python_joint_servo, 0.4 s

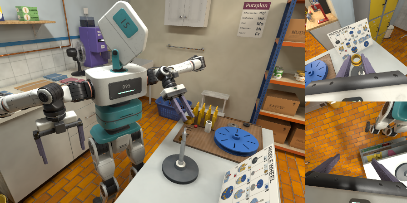R joints 115 84 -90 121 -75 109 -140, 328 -383 260, 0 0 -100, 0 100 0, 128. L joints 118 43 -95 133 65 -88 -89, 488 143 330, 77 1 -64, 1 -100 -1, 39. Torso joints 387. Base. Camera 974 -443 768, -72 54 -44, 59 80 3
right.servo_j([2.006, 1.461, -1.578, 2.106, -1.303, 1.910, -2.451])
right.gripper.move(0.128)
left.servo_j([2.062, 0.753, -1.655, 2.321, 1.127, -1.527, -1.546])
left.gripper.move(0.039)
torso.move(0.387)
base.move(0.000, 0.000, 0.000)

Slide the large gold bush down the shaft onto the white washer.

right.servo_j([2.007, 1.462, -1.577, 2.105, -1.301, 1.910, -2.453])
left.servo_j([2.041, 0.708, -1.699, 2.328, 1.078, -1.513, -1.491])
left.gripper.move(0.029)
